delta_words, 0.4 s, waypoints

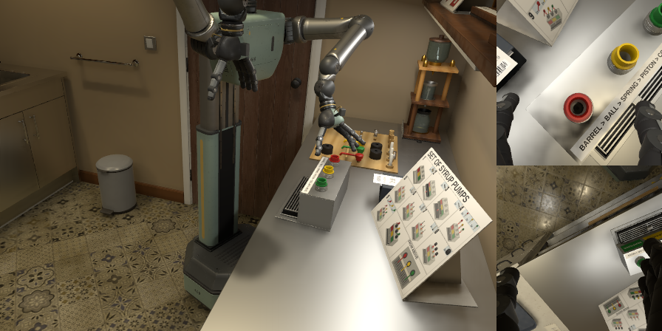R -37 307 1093, 0 100 0, 67 0 74, 126, tips 0 -75 145, 23 74 147, 0 74 147, -23 74 147. L 338 583 1330, 17 81 -56, -96 1 -28, 126, tips 0 72 147, 23 -102 129, 0 -73 147, -23 -102 129. Base. Camera 1626, 2 44 90, 100 -3 0

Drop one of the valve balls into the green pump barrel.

R right 0 tipaway 0 L right 5 down 2 away 10 tipaway 1 ccw 1 close 2t500498498i500500500m500504500r500500500 B500500500
